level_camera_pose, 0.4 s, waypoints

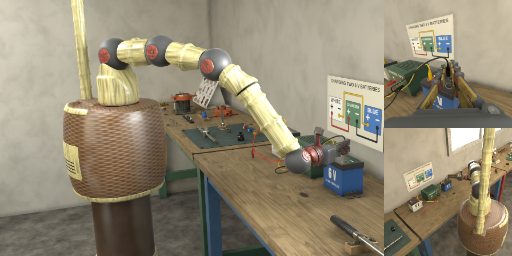R 507 458 1601, 73 4 68, 68 1 -73, 11. Base. Camera 643, -1 22 98, 100 6 0
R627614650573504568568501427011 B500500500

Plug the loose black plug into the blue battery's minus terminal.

R627616650573504568568501427000 B500499500
